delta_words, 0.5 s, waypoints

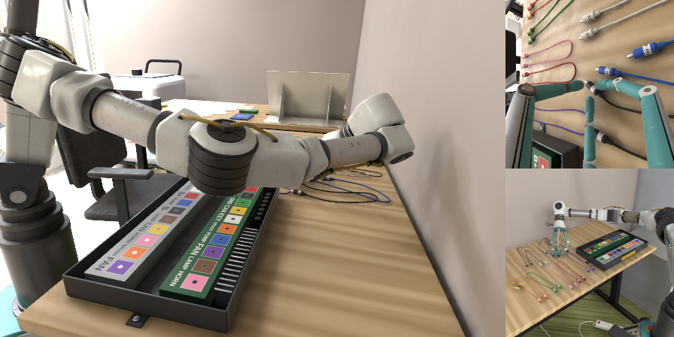R 141 321 782, -42 71 56, 42 70 -57, 21, tips 0 -17 199, 15 9 200, -15 9 200. Base. Camera 346, 1 36 93, 100 -2 0

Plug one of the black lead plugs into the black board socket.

R left 2 down 13 away 5 cw 1 close 9t500505500i496497500m505497500 B500500500
